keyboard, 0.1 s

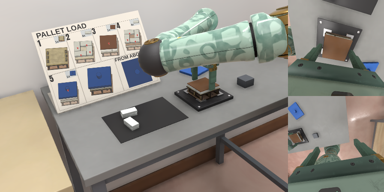R 506 193 1121, 0 100 0, 88 0 47, 110. L 164 477 942, 0 100 0, -46 0 89, 87. Camera 539, -4 48 88, 100 9 0

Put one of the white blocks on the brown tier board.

L> r3 z7
